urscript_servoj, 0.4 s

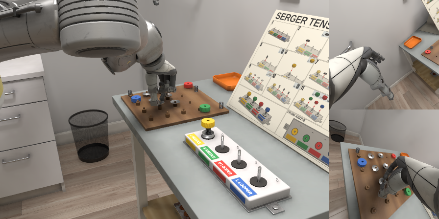R joints 93 59 -99 129 56 -39 55, 561 -47 853, 0 0 -100, 62 79 0, 7, tips 17 34 122, 18 68 124, 7 47 71, -11 44 63. L joints 62 77 -23 123 79 -98 55, 584 339 1087, 0 0 -100, -100 0 0, 104, tips 9 10 133, 25 -112 135, 6 -113 135, -11 -113 131. Torso joints 572. Base. Camera 381 -900 1222, 20 89 -41, 97 -24 -4
servoj([1.6228, 1.0353, -1.7258, 2.2476, 0.9693, -0.6825, 0.9659]) # right
rq_move(237) # right
set_thumb([0.017, 0.034, 0.122]) # right
set_index([0.018, 0.068, 0.124]) # right
set_middle([0.007, 0.047, 0.071]) # right
set_ring([-0.011, 0.044, 0.063]) # right
servoj([1.0828, 1.3469, -0.4056, 2.1498, 1.3711, -1.7097, 0.9584]) # left
rq_move(0) # left
set_thumb([0.009, 0.010, 0.133]) # left
set_index([0.025, -0.112, 0.135]) # left
set_middle([0.006, -0.113, 0.135]) # left
set_ring([-0.011, -0.113, 0.131]) # left
set_torso([0.572])
set_base([0.000, 0.000, 0.0000])

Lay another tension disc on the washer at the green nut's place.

servoj([1.7123, 1.1616, -1.7780, 2.2517, 1.1336, -0.6112, 0.8033]) # right
rq_move(255) # right
set_thumb([0.017, 0.038, 0.121]) # right
set_index([0.019, 0.064, 0.122]) # right
set_middle([0.007, 0.048, 0.070]) # right
set_ring([-0.011, 0.045, 0.063]) # right
servoj([1.0839, 1.3467, -0.4057, 2.1496, 1.3713, -1.7104, 0.9586]) # left
set_base([0.000, 0.000, 0.0002])
